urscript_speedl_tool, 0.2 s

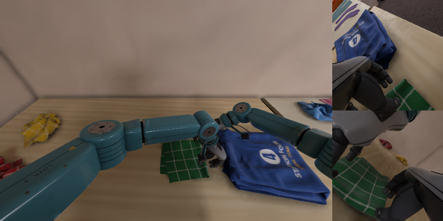R 166 501 377, -26 96 0, -96 -26 0, 34, tips 15 23 124, 21 71 125, 4 72 126. L 166 500 257, -27 96 0, -96 -27 0, 34, tips 15 -22 124, 21 -71 125, 4 -71 125. Base. Head 0 40. Camera 1342, 0 64 77, 100 0 0

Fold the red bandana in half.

speedl(in_tool([-0.001, 0.005, -0.025, 0.11, -0.01, 0.00]), a=5) # right
rq_move(166) # right
set_thumb([0.000, 0.000, 0.000]) # right
set_index([0.000, 0.000, 0.000]) # right
set_middle([0.000, 0.000, 0.000]) # right
speedl(in_tool([-0.002, 0.006, -0.025, 0.11, 0.00, 0.00]), a=5) # left
rq_move(165) # left
set_thumb([0.000, 0.000, 0.000]) # left
set_index([0.000, 0.000, 0.000]) # left
set_middle([0.000, 0.000, 0.000]) # left
set_base([0.000, 0.000, 0.00])
set_head([0.00, 0.00])
